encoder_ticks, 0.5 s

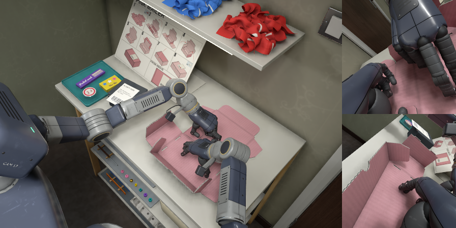R joints 35 68 -78 74 95 -70 -54, 527 -76 15, 2 2 -100, 8 100 2, 96, tips 16 -10 122, 23 106 124, 6 107 125, -10 40 66, -22 39 60. L joints -2 60 -25 41 61 -73 -60, 633 -32 13, 5 -16 -99, -26 95 -17, 30, tips 16 -15 107, 16 -78 108, 6 -43 74, -10 -40 66, -22 -39 60. Torso joints 461. Base. Camera 47 -382 925, 48 44 -76, 71 -70 4
2441,2825,1161,2885,3133,1255,1433,96,16,-10,122,23,106,124,6,107,125,-10,40,66,-22,39,60,2028,2730,1769,2518,2741,1222,1364,30,16,-15,107,16,-78,108,6,-43,74,-10,-40,66,-22,-39,60,461,0,0,2048

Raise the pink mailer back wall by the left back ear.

2431,2824,1146,2871,3118,1254,1440,87,17,-7,123,23,106,124,4,99,127,-10,40,66,-21,39,60,2082,2776,1783,2549,2753,1124,1351,30,16,-16,107,16,-78,108,6,-44,73,-10,-40,66,-22,-39,59,461,0,0,2048
